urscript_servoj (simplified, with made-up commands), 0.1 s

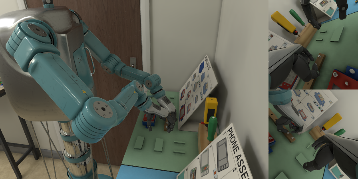R joints 49 37 -83 109 13 -77 84, 433 -140 86, 0 0 -100, 100 -8 0, 64, tips 16 7 124, 21 86 125, 5 86 126. L joints 36 5 -51 65 31 -48 -4, 494 -15 22, 0 0 -100, -71 70 0, 7, tips 18 -31 107, 18 -63 108, 6 -44 74. Torso joints 458. Base. Camera 328 -820 624, 1 89 -45, 100 -4 -6
right: servoj([0.8475, 0.6480, -1.4488, 1.9043, 0.2350, -1.3365, 1.4681])
right: rq_move(85)
right: set_thumb([0.016, 0.007, 0.124])
right: set_index([0.021, 0.086, 0.125])
right: set_middle([0.005, 0.086, 0.126])
left: servoj([0.6197, 0.0816, -0.8832, 1.1301, 0.5332, -0.8341, -0.0717])
left: rq_move(236)
left: set_thumb([0.018, -0.031, 0.107])
left: set_index([0.018, -0.063, 0.108])
left: set_middle([0.006, -0.044, 0.074])
set_torso([0.458])
set_base([0.000, 0.000, 0.0000])

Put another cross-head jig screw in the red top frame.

right: set_middle([0.005, 0.087, 0.126])
left: servoj([0.6180, 0.0791, -0.8841, 1.1165, 0.5343, -0.8213, -0.0770])
left: rq_move(237)
